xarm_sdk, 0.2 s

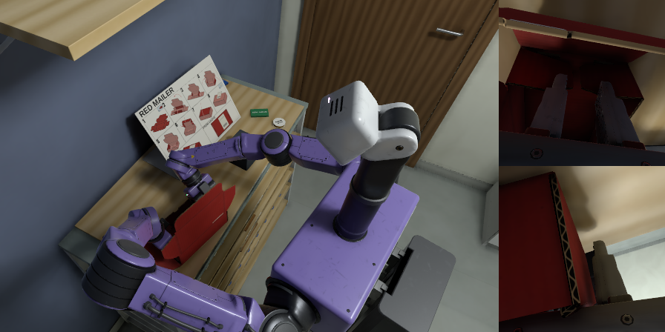R 473 -58 900, -68 -3 -73, -5 -99 9, 25. L 500 150 939, 10 -23 -97, 99 -2 11, 32. Base. Camera 2 406 1927, 37 -52 -77, -80 -60 2
right.set_servo_cartesian([473.3, -58.5, 899.7, 173.3, 42.4, -7.5])
right.set_gripper_position(228)
left.set_servo_cartesian([500.4, 149.7, 938.9, 173.6, 13.3, 87.5])
left.set_gripper_position(285)
base.move(0.0, 0.0, 0.0)

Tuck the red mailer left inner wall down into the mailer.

right.set_servo_cartesian([469.3, -58.1, 885.3, 171.0, 44.5, -7.5])
right.set_gripper_position(248)
left.set_servo_cartesian([501.9, 151.6, 929.5, 174.2, 13.0, 87.5])
left.set_gripper_position(291)
base.move(-0.1, 0.0, 0.0)
